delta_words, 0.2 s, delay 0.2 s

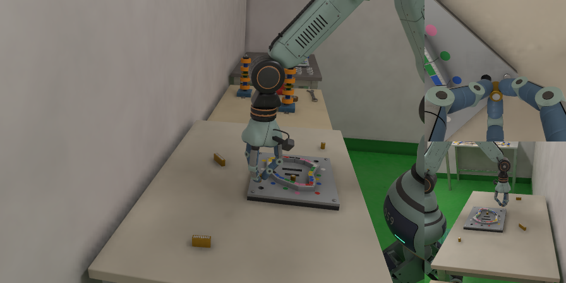R 117 420 754, 0 100 -1, -100 0 -2, 8, tips 0 -11 146, 11 6 146, -11 6 146. Base. Camera 484, 0 40 92, 100 0 0

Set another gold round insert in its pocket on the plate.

R right 7 down 8 away 11 cw 2 close 8t500511495i486491491m515491491 B500500500
